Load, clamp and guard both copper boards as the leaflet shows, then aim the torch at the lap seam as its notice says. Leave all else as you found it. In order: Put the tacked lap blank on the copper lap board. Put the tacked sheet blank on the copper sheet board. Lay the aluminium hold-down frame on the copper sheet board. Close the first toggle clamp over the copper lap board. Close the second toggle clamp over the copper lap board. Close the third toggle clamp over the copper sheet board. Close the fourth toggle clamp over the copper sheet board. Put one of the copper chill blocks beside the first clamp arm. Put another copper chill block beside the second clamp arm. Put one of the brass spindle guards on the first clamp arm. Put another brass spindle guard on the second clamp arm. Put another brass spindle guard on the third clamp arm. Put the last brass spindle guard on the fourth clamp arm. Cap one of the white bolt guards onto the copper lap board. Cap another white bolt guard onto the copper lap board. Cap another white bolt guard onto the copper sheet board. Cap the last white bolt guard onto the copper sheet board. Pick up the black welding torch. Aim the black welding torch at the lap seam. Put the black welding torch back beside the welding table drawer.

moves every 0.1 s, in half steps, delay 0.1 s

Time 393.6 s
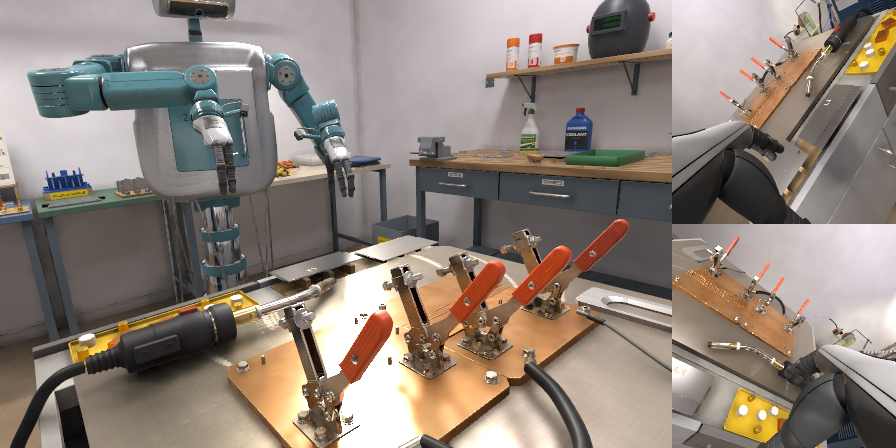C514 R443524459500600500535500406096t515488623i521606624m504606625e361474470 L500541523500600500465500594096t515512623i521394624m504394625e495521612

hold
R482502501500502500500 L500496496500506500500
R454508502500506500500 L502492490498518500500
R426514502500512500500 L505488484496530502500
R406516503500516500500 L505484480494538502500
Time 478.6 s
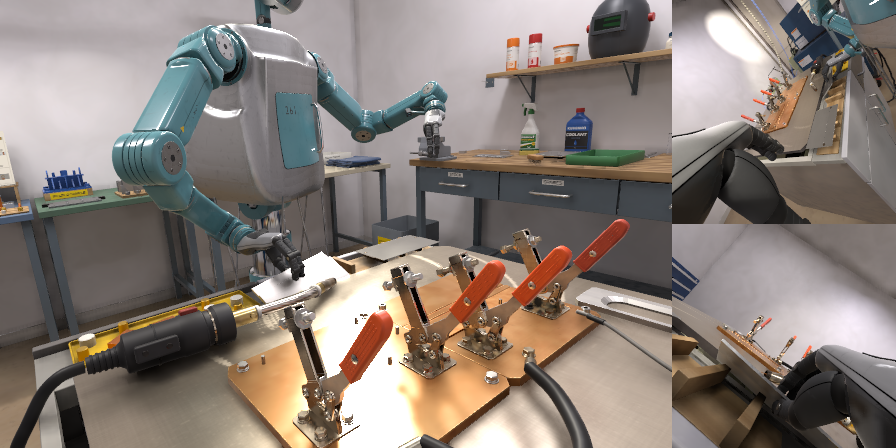C514 R474574454552577464552438442003t515549622i521567625m504568624e419508432 L572524570497598483516517597096t515512623i521394624m504394625e526503639

R494492508e486498503
R494490508e492498502
R496492506
R496494504
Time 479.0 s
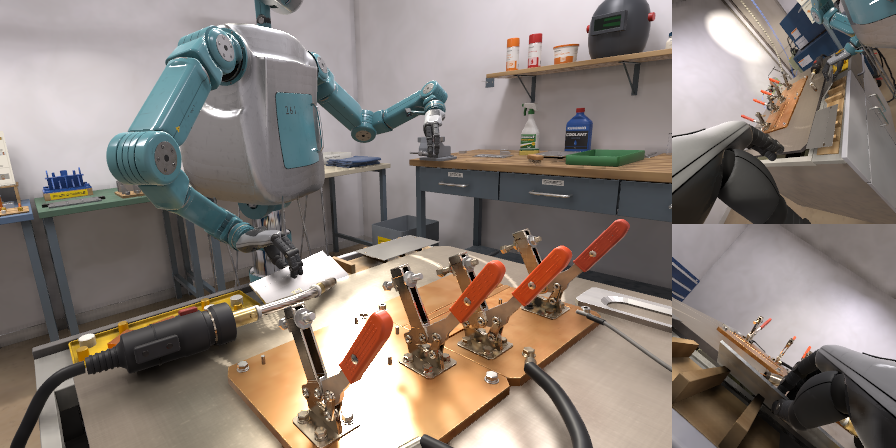C514 R473573455552578464553438442003t515549622i520567625m504567624e417508432 L572524570497598483516518597096t515512623i521394624m504394625e526503639

hold
hold
Rt503520490
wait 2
R496492506498502502500
R494488510498504502500e488504507
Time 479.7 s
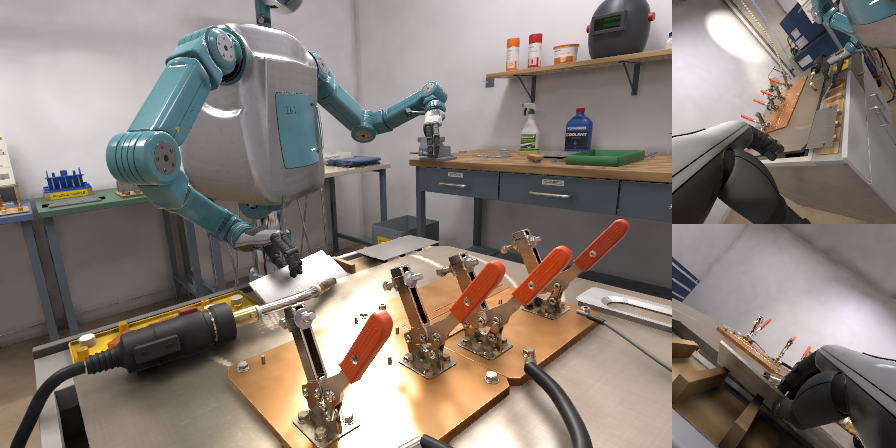C514 R473573455552578464553438442003t515549622i520567625m504567624e416508432 L572524570497598483516518597096t515512623i521394624m504394625e526503639

R493486512498506502500e484504509
R493486512498506504500e486504509
R496484510498506504500e490504508
R498482508498508504500t502519490i500485495e490502506
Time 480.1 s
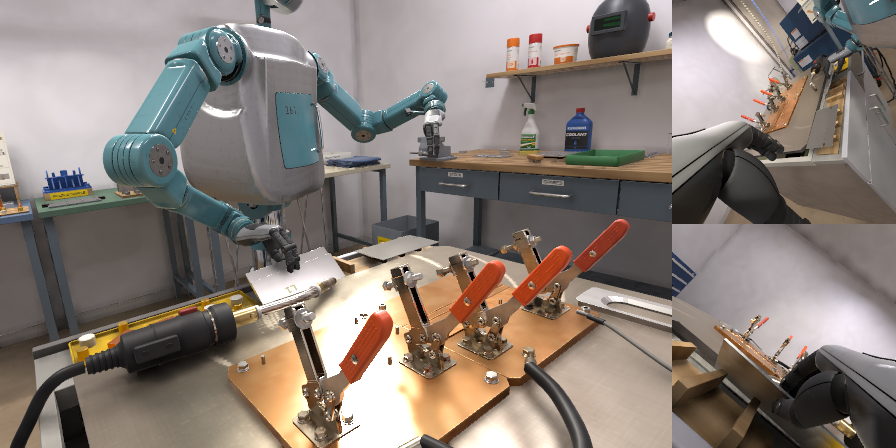C514 R471570457548579461552439440002t516550622i520567625m504567624e414508434 L572524570497598483516518597096t515512623i521394624m504394625e526503639

R502478502500508506500e490498504
R504476500502508508500e490494500
R506474496500508506500e492496498
R508470496500508506500e492496498
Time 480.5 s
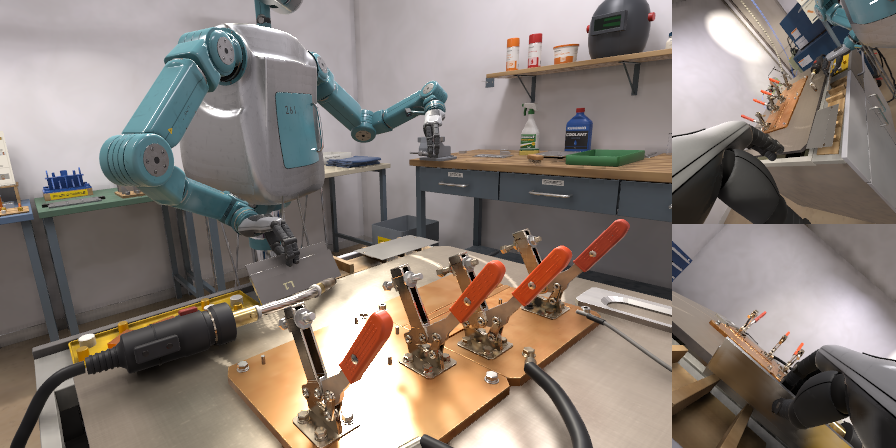C514 R471567457542581459551441438001t516550622i521566624m504567624e412508435 L572524570497598483516518597096t515512623i521394624m504394625e526503639

R508468496502506506500e492492496
R508466494504504506500e492488494
R508468494504504506500t501517491e488490495
R506468496504504506500e484492499
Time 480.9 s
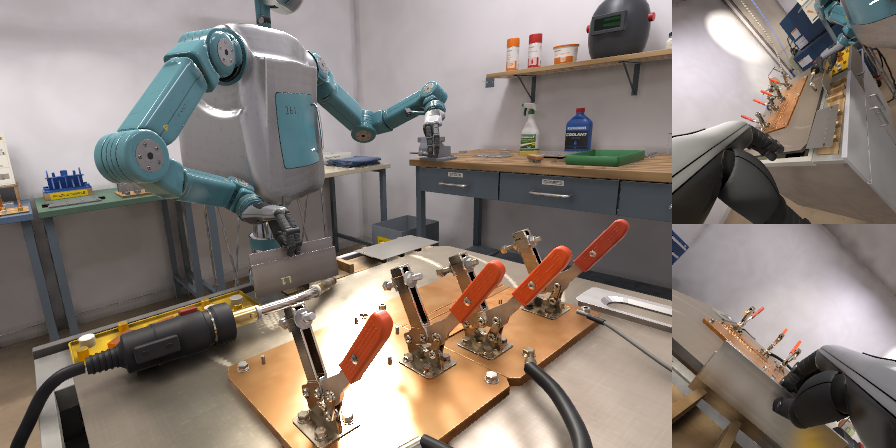C514 R473561456535584459552446434000t516551621i521564624m504565624e411507434 L572524570497598483516518597096t515512623i521394624m504394625e526503639

R506468496504504506500e484492501
R506468496502502504500m501495499e486494503
R504478498502502502500e490496502
hold
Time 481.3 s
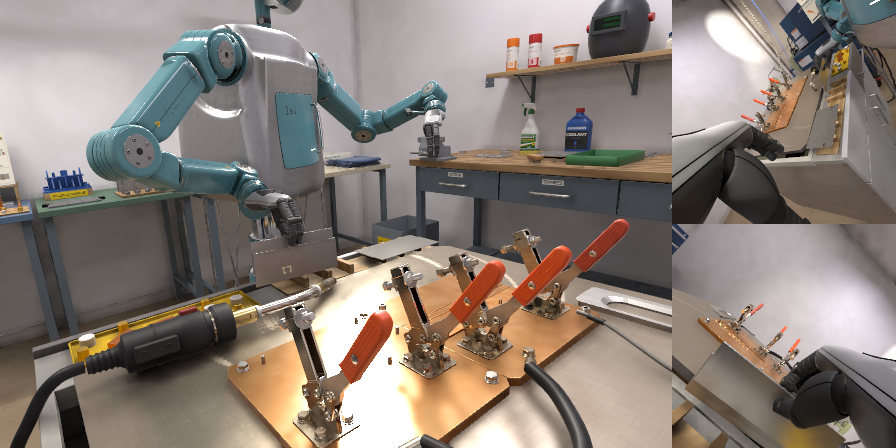C514 R474555455530587460552450431000t515551621i521564624m504566624e407505434 L572524570497598483516518597096t515512623i521394624m504394625e526503639

hold
hold
hold
R506486498
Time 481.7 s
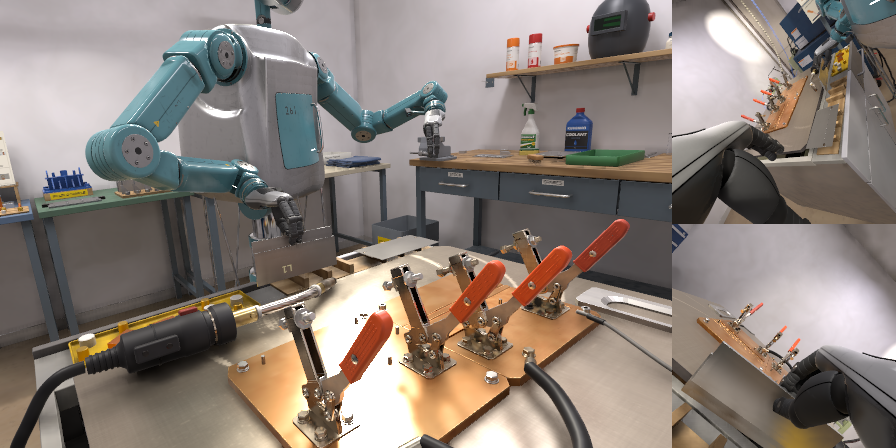C514 R474555455530587461552450430000t515551621i521564624m505566625e407505434 L572524570497598483516517597096t515512623i521394624m504394625e526503640

R514476497e498500502
R518472495e494500506
R520474493498502500500
R531480485
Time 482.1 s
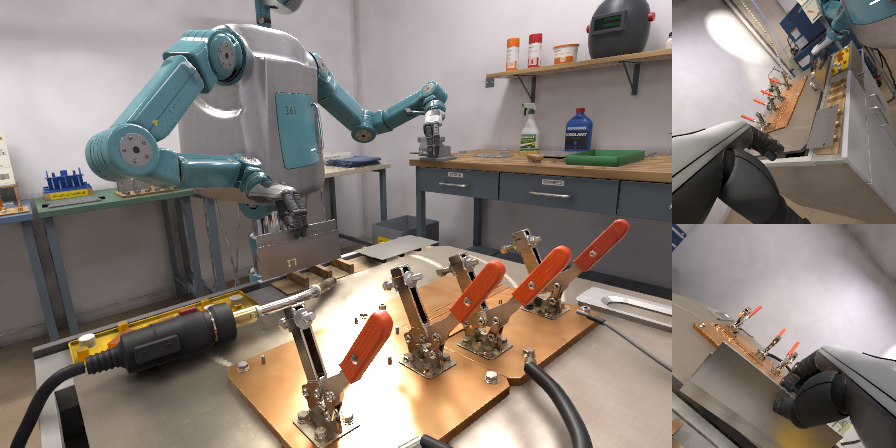C514 R477551454530587460552450430000t515551621i521564624m505566625e406505434 L572524570497598483516518597096t515512623i521394624m504394625e526503639

R543488478498502498500t503517491m500494497
R553492473
R559494471498502498500
R562494469
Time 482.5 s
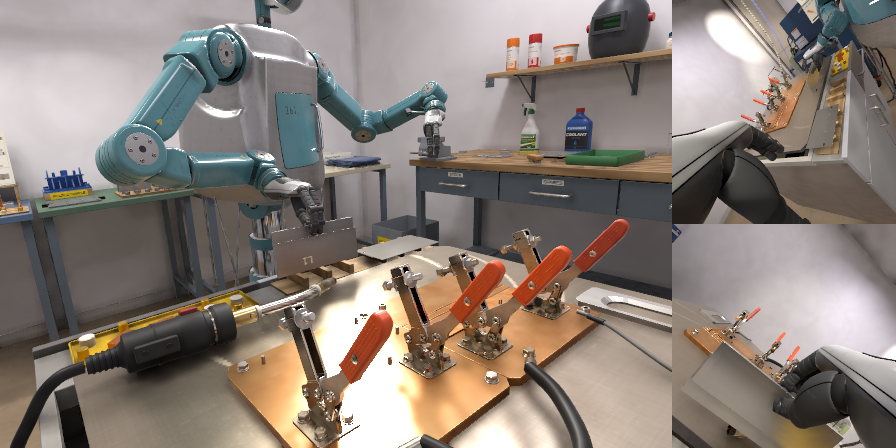C514 R487549448529586459550449430000t515551621i521564624m505565624e410506433 L572524570497598483516517597096t515512623i521394624m504394625e526503639

R562496467498502498500
R560496467e536506494
R560494469498502498500e538506494
R562494469e538506498
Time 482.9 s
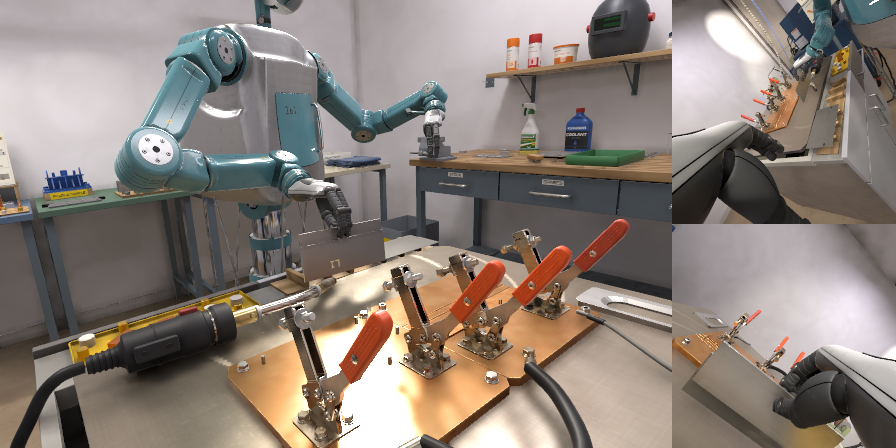C514 R501549441529586458549449430000t515551621i521564624m505565624e418509433 L572524570497598483516517597096t515512623i521394624m504394625e526503639

R562494469496500498500e536508500
R560494467496502498500e538508500
R560494469498502498500
R560494469
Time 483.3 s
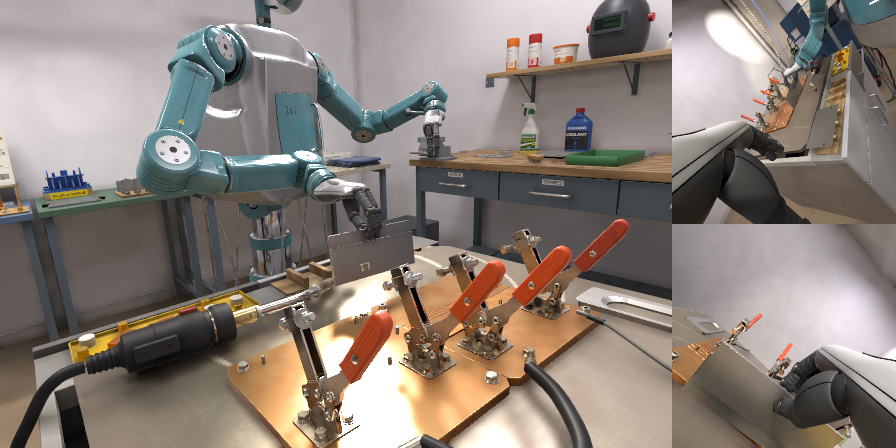C514 R514549434529585456548447430000t515551621i521564624m505565624e426510433 L572525570497598483516517597096t515512623i521394624m504394625e526503639

R562494469498500498500
R560496467498502498500
R556498467498502498500
R550500468e536498500
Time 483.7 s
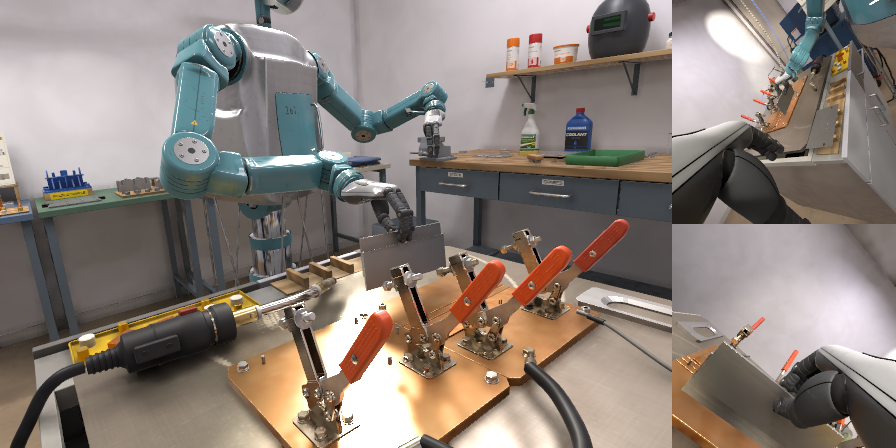C514 R527549427529584455546446429000t515551621i521564624m505565624e434512434 L572524570497598483516517597096t515512623i521394624m504394625e526503639

R542500470498500498500e532496498
R537500472e526496499
R535502472
R534502470
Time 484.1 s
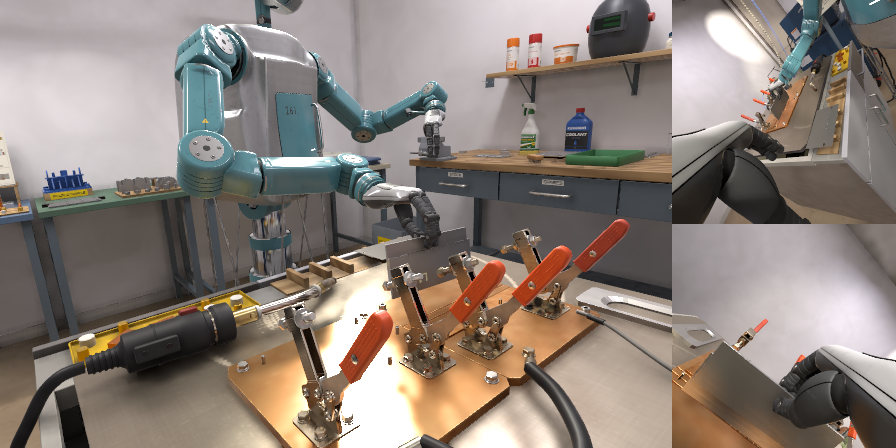C514 R536550420530584454546446430000t515551621i521564624m505565624e442512434 L572524570497598483516517597096t515512623i521394624m504394625e526503639

R534504470
R531504471
R527502475
R515498487t503516492
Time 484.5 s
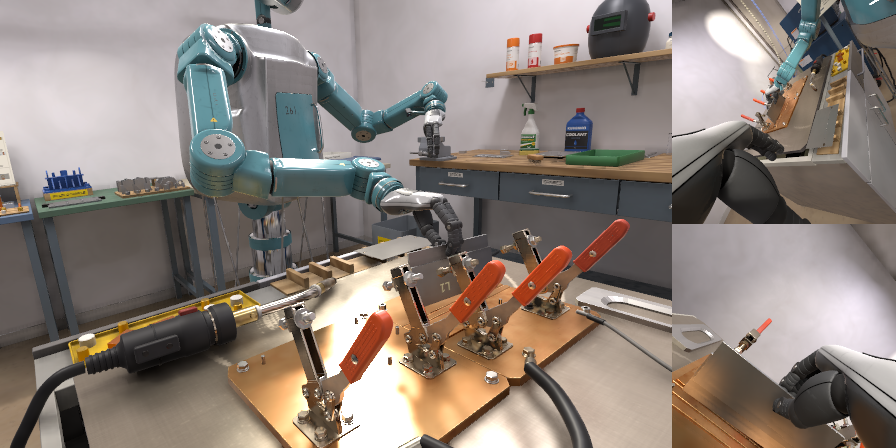C514 R544552413529584455546446430000t515551621i521564624m505565624e447512435 L572524570497598483516517597096t515512623i521394624m504394625e526503639

R504496496
hold
hold
R504498492
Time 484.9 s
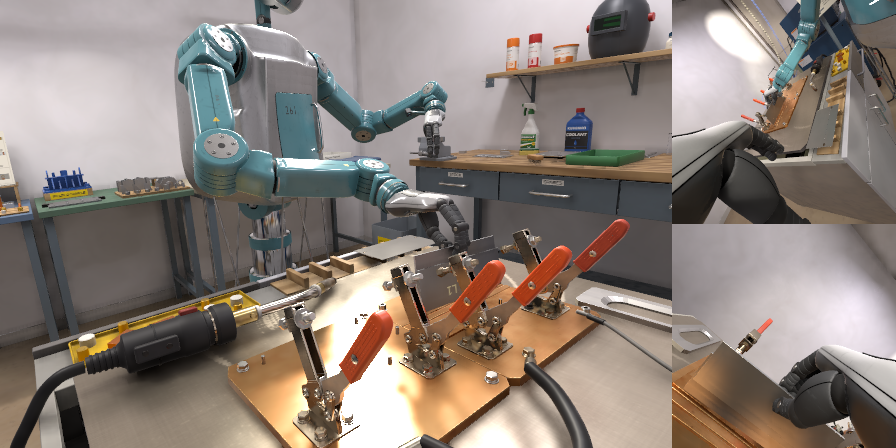C514 R545552412530584454546446430000t515551622i521564624m505565624e448512435 L572524570497598483516517597096t515512623i521394624m504394625e526503639

R511502485
R513504481500498498500
R513504485500496500500
R506506490498498500500
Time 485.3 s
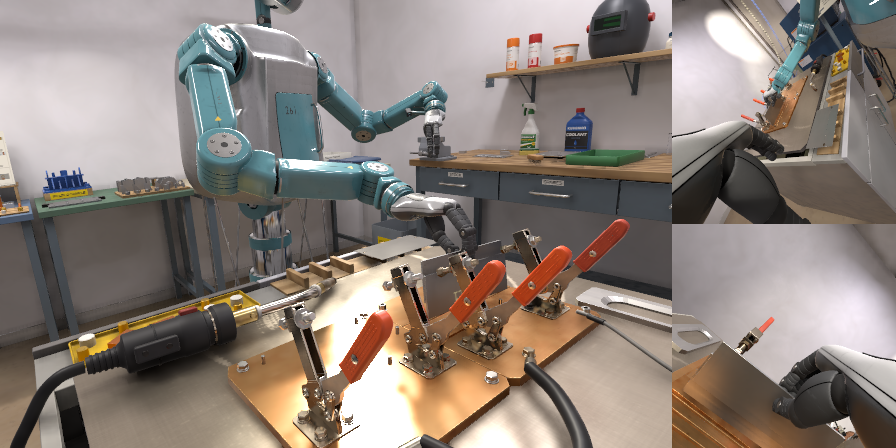C514 R547554409530584455546446430000t515551622i521564624m505565624e450511435 L572524570497598483516517597096t515512623i521394624m504394625e526503639

R502510498
R494510508498500498500
R489506514496500496500
R485508517492500494500
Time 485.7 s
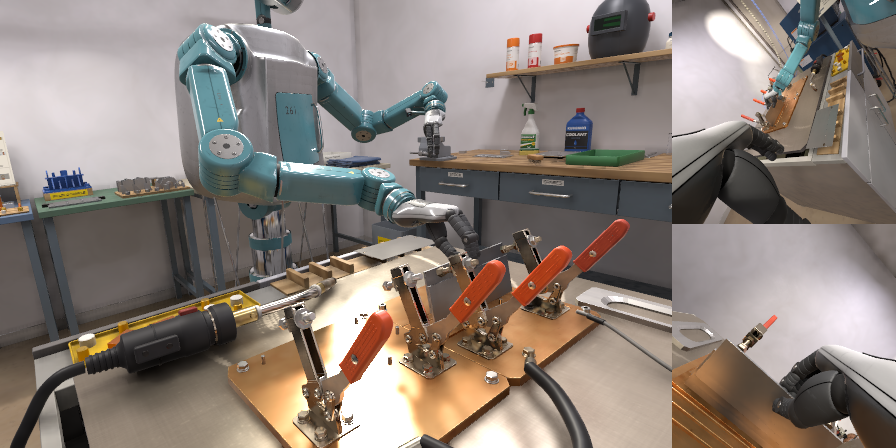C514 R547556409531583454546445431000t516551622i521564624m505565624e450512436 L572524570497598483516517597096t515512623i521394624m504394625e526503639

R485510519488500493500e492508508
R485514519488500491500
R487516515486500489500
R489518512486500491500
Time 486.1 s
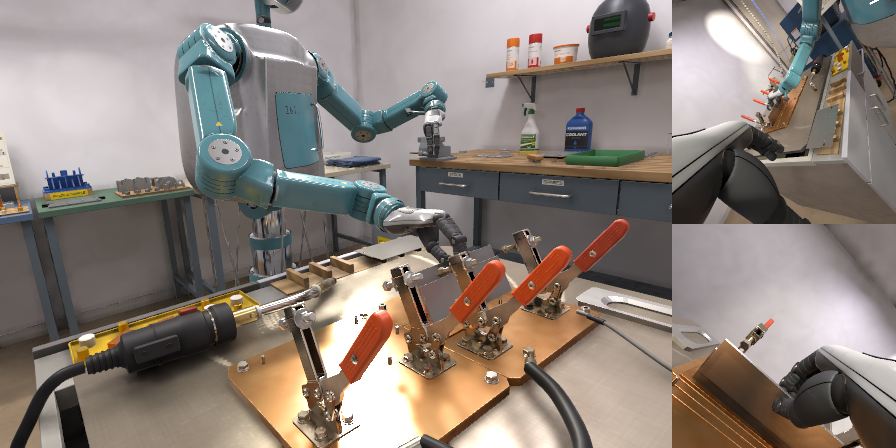C514 R545558412536577448543437436000t516551622i521563624m505565624e448514438 L572524570497598483516518597096t515512623i521394624m504394625e526503639

R494520508488500491500
R496518506492500494500
R496514508494500496500
R496508504
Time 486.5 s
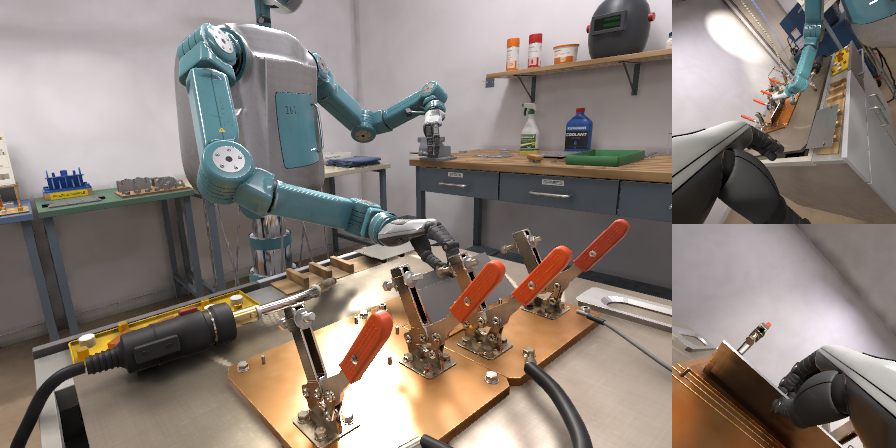C514 R544562414541571442539429441000t516550622i521563624m505565624e448517441 L572524570497598483516518597096t515512623i521394624m504394625e526503639

hold
Rt503519490i500490497
hold
hold
R500508498502498500500
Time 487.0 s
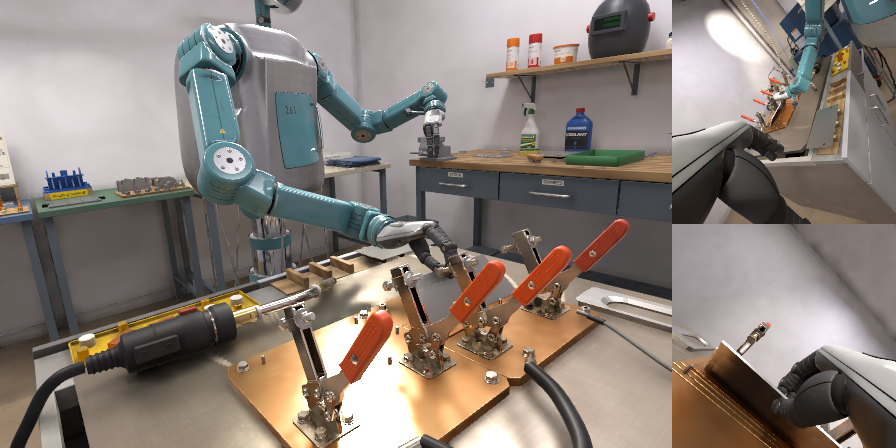C514 R543562414541570441539429442000t516549622i521562624m505565623e448517442 L572524570497598483516518597096t515512623i521394624m504394625e526503639

R502514498502494502500
R502516500500494502500
R502518500500494500500
R502520498
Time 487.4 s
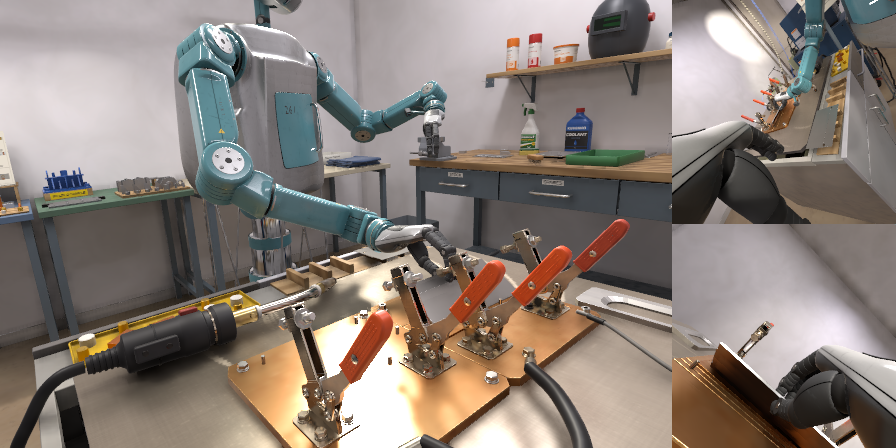C514 R543564415543570442541428443000t516548623i521562623m505564623e447518442 L572524571497598483516518597096t515512623i521394624m504394625e526503639

R504520498502496502500t502523489i500491498m499497500
hold
R506510496t502526487i500493498
hold
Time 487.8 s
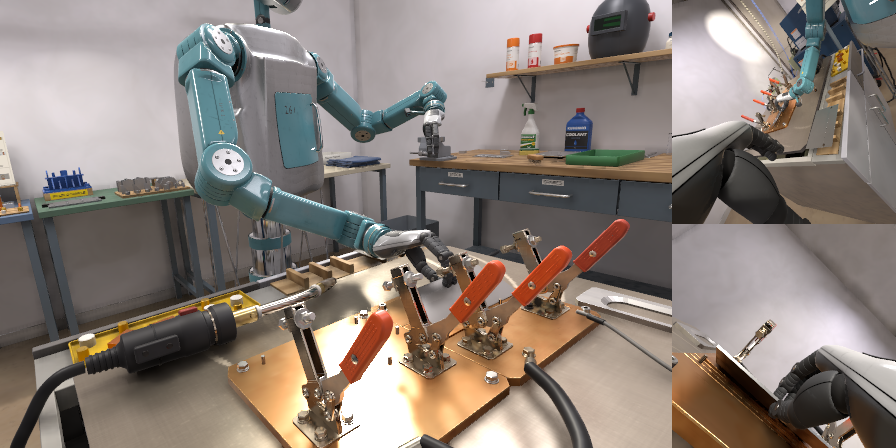C514 R542566415544569443541428445002t516545624i521561623m504564623e447518443 L572524571497598483516518597096t515512623i521394624m504394625e526503639

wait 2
R506506496504500502500
R504506498
R502506500
R502504502
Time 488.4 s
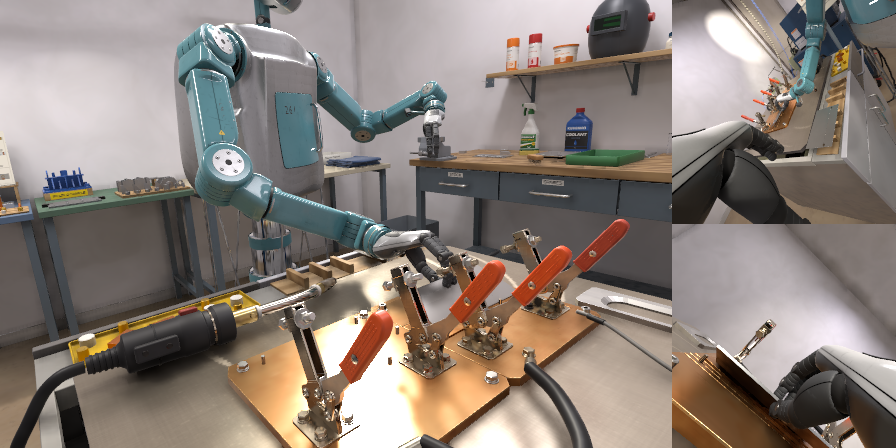C514 R542567415544569443541428444002t516546624i521562623m504564623e447518443 L572524571497598483516518597096t515512623i521394624m504394625e526503639

R502504502
R502504502
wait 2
Rt500499500i500506499m500508499
Rt500499500i499506499m500507498
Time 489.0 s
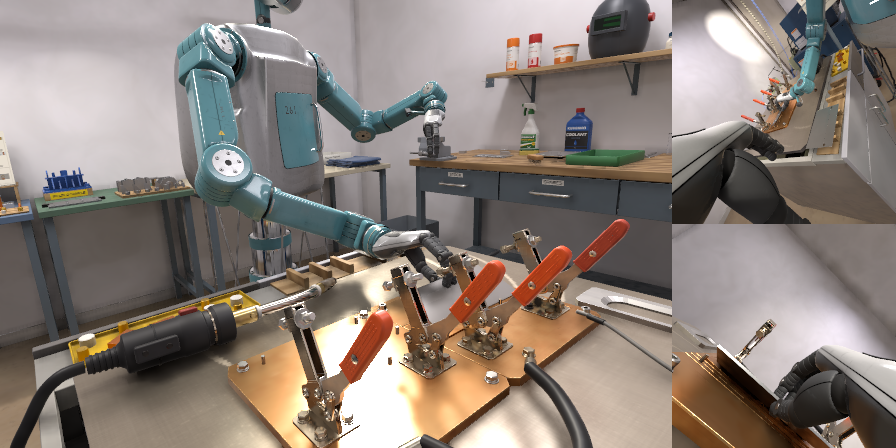C514 R542567415544569443541428444002t516547624i521563623m504565624e447518443 L572524570497598483516518597096t515512623i521394624m504394625e526503639

Rt500499500i498506499m501507498
R502500500t500502499i499507499m500509500
Ri500509500m500507501
Ri501509501m499504502
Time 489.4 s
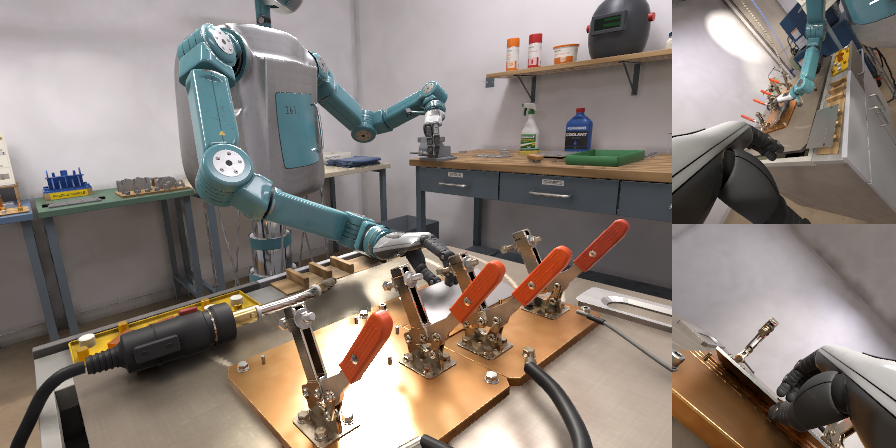C514 R542567416544570444542429444013t515542625i520569622m504573622e447518443 L572524570497598483516518597096t515512623i521394624m504394625e526503639

hold
hold
Rt501504499
hold
hold
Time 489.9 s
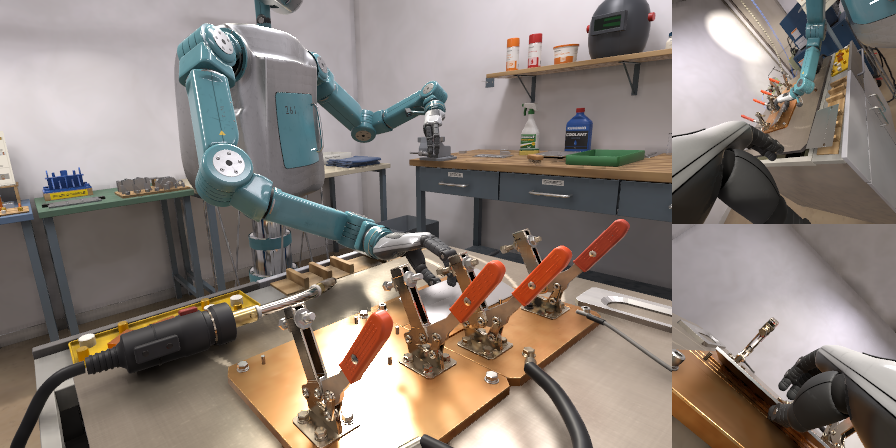C514 R542568416544570444542429443021t515542625i520579623m503578624e447518443 L572524570497598483516518597096t515512623i521394624m504394625e526503639

R500504502500500502500
R500510502500502502500
R498510506
R494506508
R492502510
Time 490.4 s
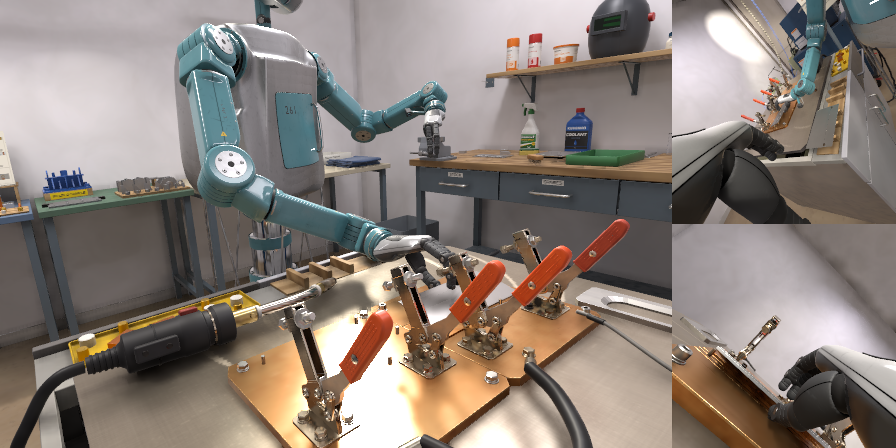C514 R542569416543571444542429443021t516543624i520579623m503578624e448519444 L572524570497598483516518597096t515512623i521394624m504394625e526503639

R492500510500500502500
R494500508502500504500
R496500506504500504500
R496498506506500502500
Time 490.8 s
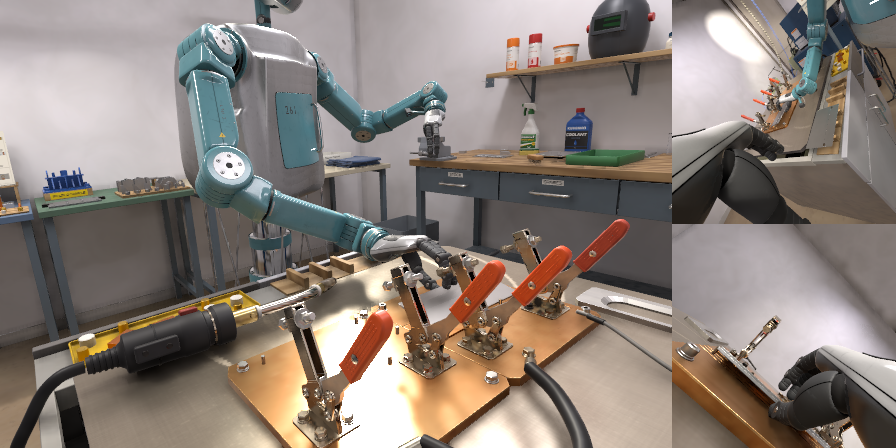C514 R541570418542572444543430443019t516544624i520579623m503578624e446519444 L572524570497598483516518597096t515512623i521394624m504394625e526503639

R494498508506500504500
R494496508510500506500
R496496506512500509500
R498498504510500506500i501499501m501499501
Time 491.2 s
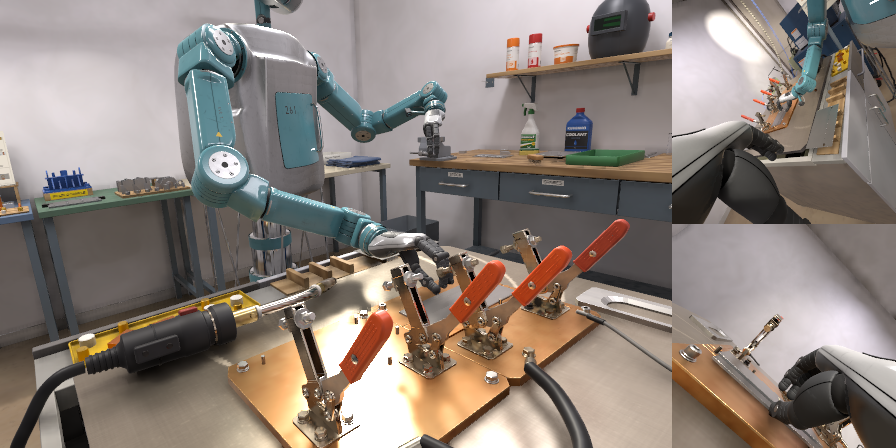C514 R540569419540575447545433440018t516546624i520579623m503578624e445519443 L572524570497598483516518597096t515512623i521394624m504394625e526503639

Ri501499502
Ri500498502
Ri500499501
hold
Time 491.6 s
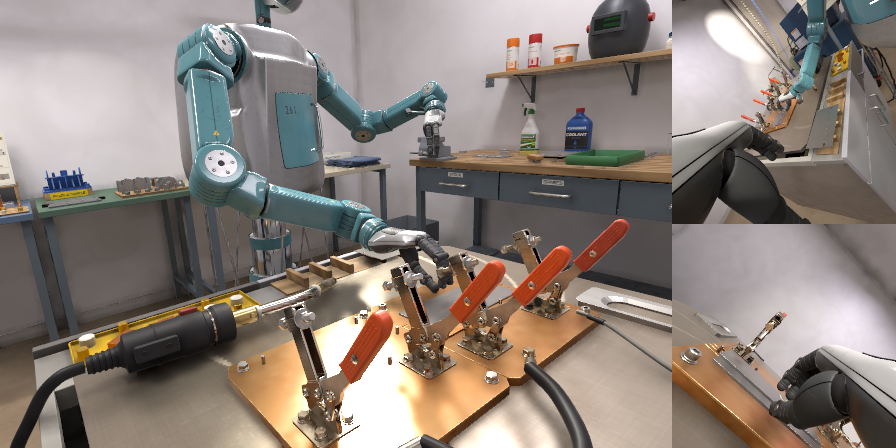C514 R539569420537579451547439437017t516546623i521579624m504578625e444518442 L572524570497598483516518597096t515512623i521394624m504394625e526503639

hold
R500504496
R500506490
R504504490
R506502492e510496494
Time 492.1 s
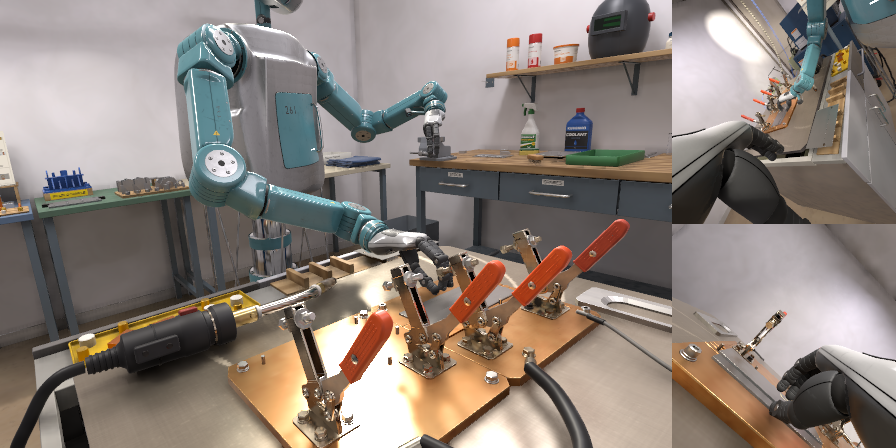C514 R539570419537579451547438437016t516546623i521578625m504577625e444518442 L572524570497598483516518597096t515512623i521394624m504394625e526503639

R508500494
R506500492
hold
hold
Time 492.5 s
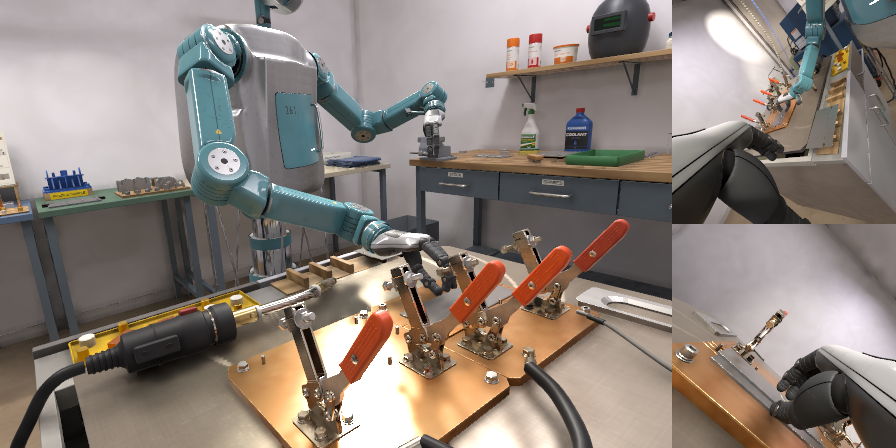C514 R540570418537579451547438437016t516546623i521578625m504577625e446518441 L572524571497598483516518597096t515512623i521394624m504394625e526503639

hold
R492496496500500502500
R478490491
R467486468504500504500
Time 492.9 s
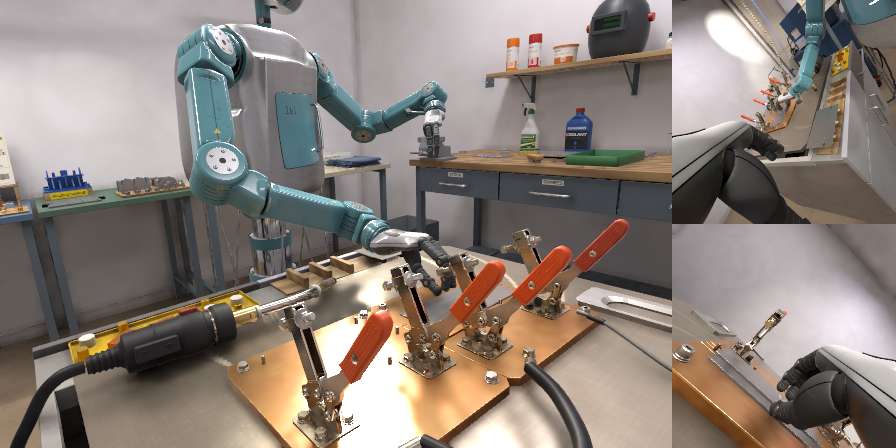C514 R539569418537579451548439437016t516546623i521578625m504577625e445517441 L572524570497598483516518597096t515512623i521394624m504394625e526503639

R461486442508500506500
R458490424510500506500
R460496418510500506500e466458456
R464500420510500506500e474458463
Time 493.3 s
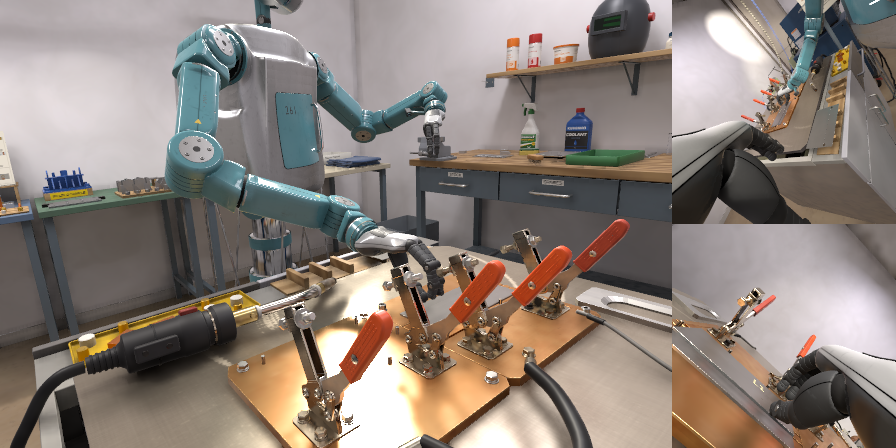C514 R531567405533583456550445433016t516546623i521578625m504577625e437512434 L572524570497598483516518597096t515512623i521394624m504394625e526503639

R467502430510500506500
R480510455
R495518480
R506516498
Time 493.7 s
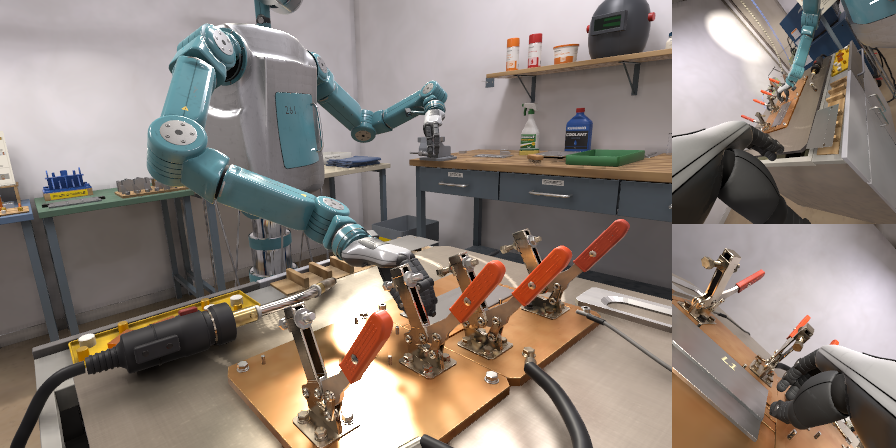C514 R525569393530587460552450431016t516546623i521578625m504577625e433505428 L572524570497598483516518597096t515512623i521394624m504394625e526503639

R512506505
R512500507
R510500506
R510500506
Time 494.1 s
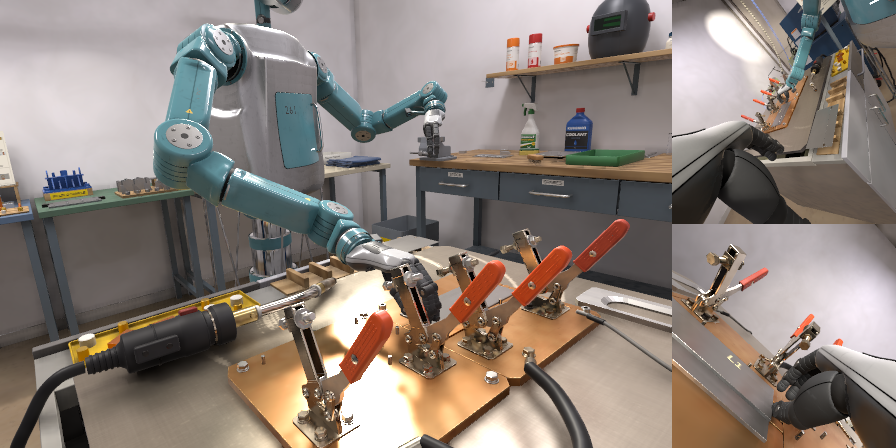C514 R527570393530586460552450431016t515547623i521578625m504577625e434507429 L572524570497598483516518597096t515512623i521394624m504394625e526503639

R506500504
hold
hold
R494486506502500502500t501472501i500493501m500494501
R483472513504500504500t503468500i500499500m500499500
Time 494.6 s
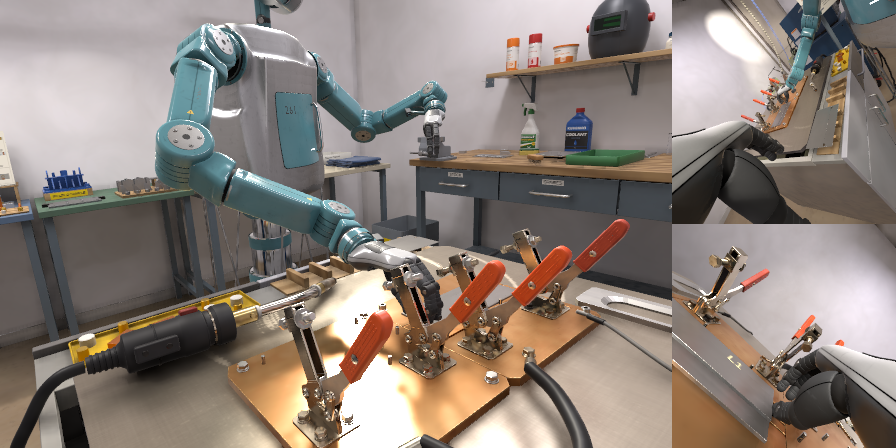C514 R527570394530586460552450431016t514547623i521578625m504577625e435507429 L572524570497598483516518597096t515512623i521394624m504394625e526503639

R476462535510500506500t503460497i500506500m500506500
R475458561517500511500t502467496i500514500m500514500
R476464585521500517500t499481500i500516500m500516500e485472481
R477474599523500519500t498491502i500517500m500517500
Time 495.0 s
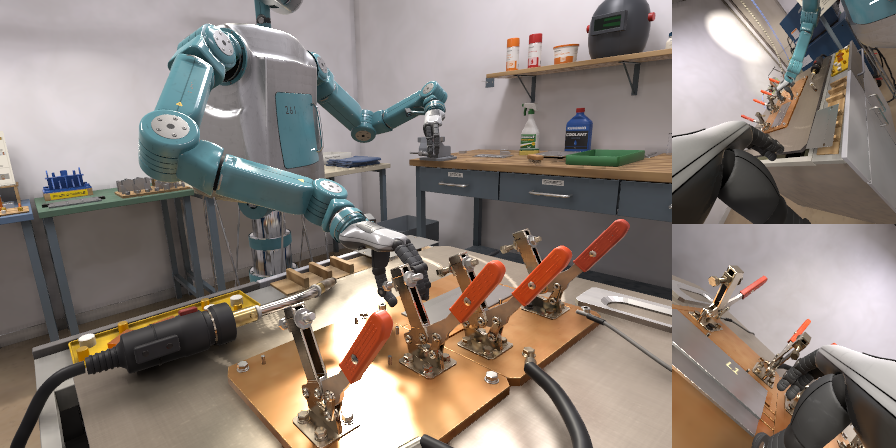C514 R523563401526591466554457427062t517505622i521582626m504582625e430502426 L572524570497598483516518597096t515512623i521394624m504394625e526503639

R481480605525500519500t498493502i500514500m500517500
R487484607525500519500t499493500i500509499m500514500
R497488608521500517500t500494499i500507499m500508500
R507492610515500513500e543534524
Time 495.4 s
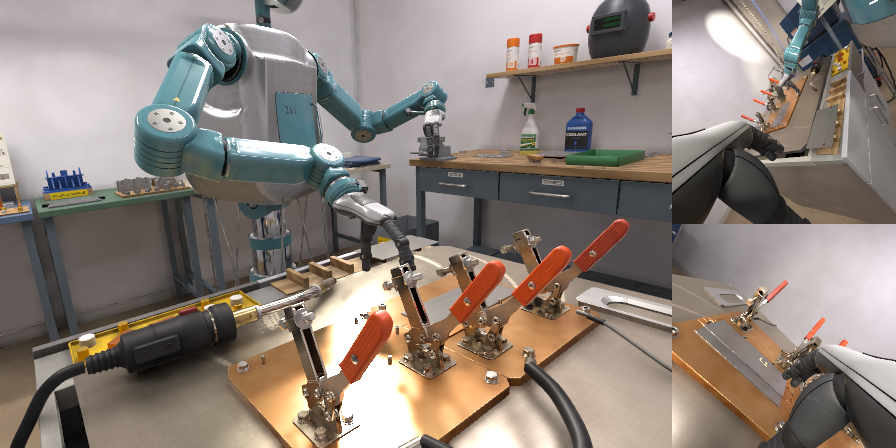C514 R518558424513598483558478422096t515491624i521602625m504604626e430501425 L572524570497598483516518597096t515512623i521394624m504394625e526503639

R517496611512500511500e554540533
R523498609512500509500e562546543
R525500609512500509500t500499500e564546551
R525500609512500509500e565542557
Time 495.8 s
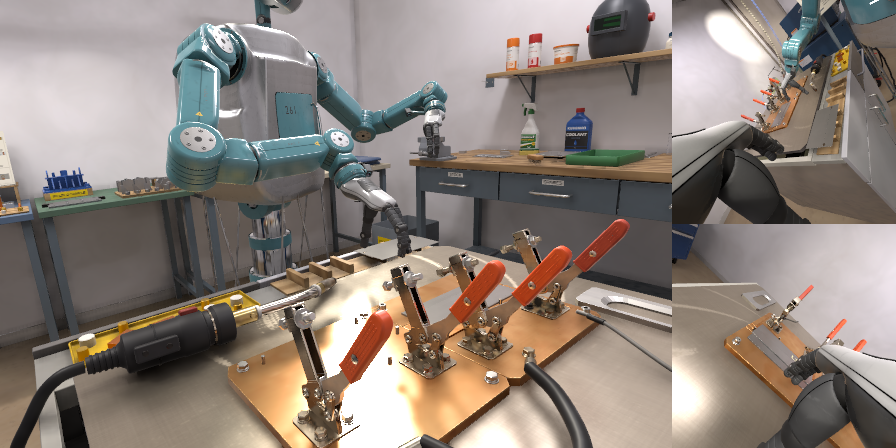C514 R521557448506600493560491420096t515488623i521606624m504606626e441510432 L572524570497598483516517597096t515512623i521394624m504394625e526503639

R525500609512500509500e565536563
R525502609512500509500e563532567
R525504607510500508500e563528571
R525506607510500508500e558522575
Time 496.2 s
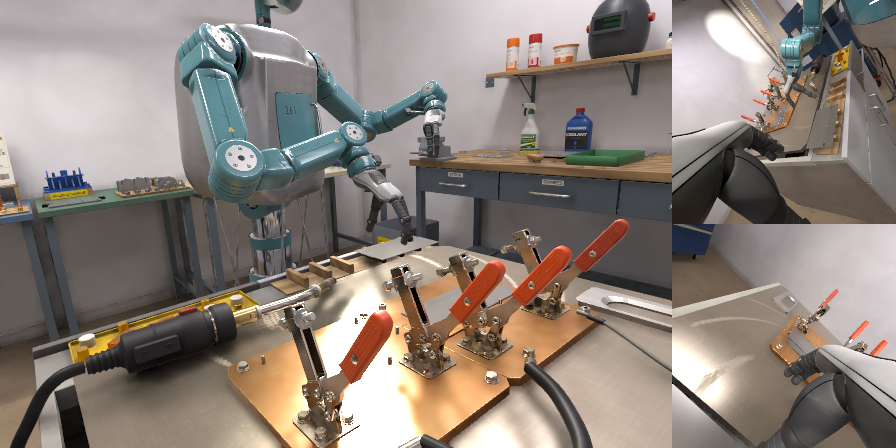C514 R526557472500600501560501420096t515488623i521606624m504606626e455518445 L572524570497598483516517597096t515512623i521394624m504394625e526503639

R525506607512500509500e554516577
R523506603512500507500e548512576
R518506587510500506500e539508564
R515504563506500504500
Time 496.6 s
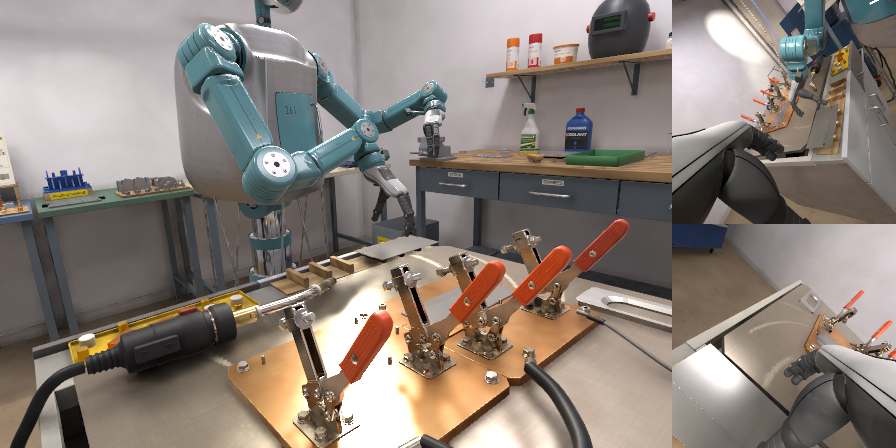C514 R531559495493599509559511420096t515488623i521606624m504606626e466522461 L572524570497598483516517597096t515512623i521394624m504394625e526503639

R508502532504500502500
R502500510
hold
R500500500
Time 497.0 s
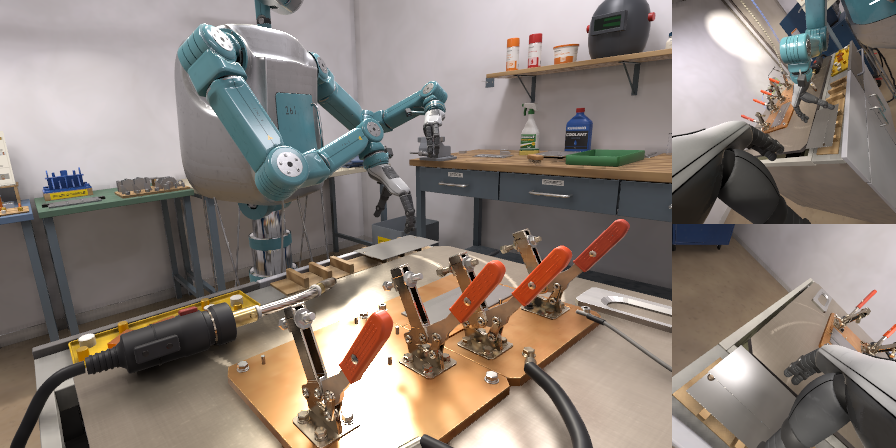C514 R533559504491599512559515421096t515488623i521606624m504606626e470522468 L572524570497598483516518597096t515512623i521394624m504394625e526503639

hold
Rt500497499i500504499m500502499
Rt500489495i500513494m500508495
Rt500483490i500519488m500512492
Rt500481486i500517487m500519486
